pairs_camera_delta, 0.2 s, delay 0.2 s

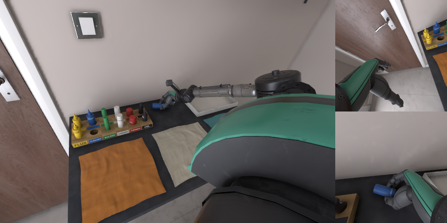R -31 -35 831, -62 60 50, 1 -63 77, 24, tips 15 25 124, 24 64 126, 7 65 125, -10 40 60, -21 40 54. L -385 151 290, -8 77 63, 77 46 -45, 96, tips 15 12 123, 21 -106 124, 4 -106 125, -13 -107 122, -28 -104 102. Base. Head -50 35. Camera 523, 8 -77 -63

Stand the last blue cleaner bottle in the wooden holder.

R: position x=+5 y=-19 z=-21 rotation rx=+0.0 ry=+0.2 rz=-0.2 grip=-15 thumb thumb_x=+1 thumb_y=+13 thumb_z=-3 index index_x=-1 index_y=-8 index_z=-2 middle middle_x=+0 middle_y=-6 middle_z=-2 ring ring_x=+0 ring_y=+1 ring_z=-2 little little_x=+0 little_y=+1 little_z=-2 | L: position x=+0 y=+0 z=+0
